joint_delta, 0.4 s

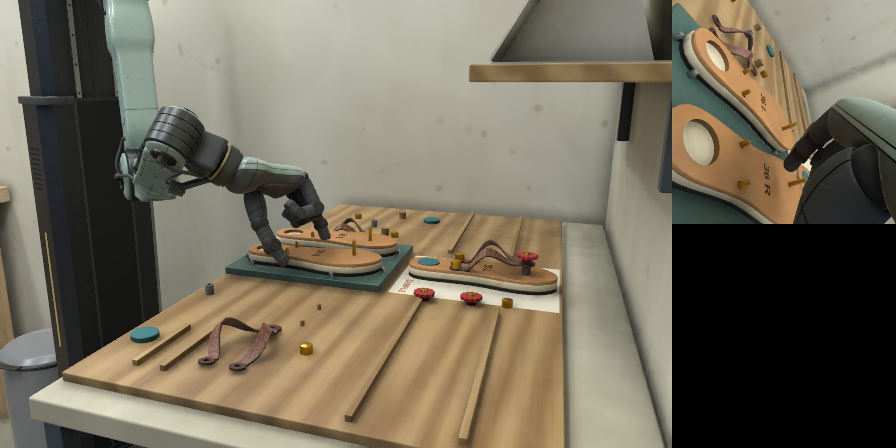R joints 24 9 105 57 -99 -99, 568 -15 73, 47 17 -87, 6 97 22, 49, tips 20 10 148, 20 104 150, 8 52 89, -13 48 79. Torso joints 667. Base. Camera 1212 -689 343, -63 74 -25, 76 65 0

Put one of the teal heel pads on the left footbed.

R526480519493554634501t500499500i500499500m500500501r500500500 B500500500
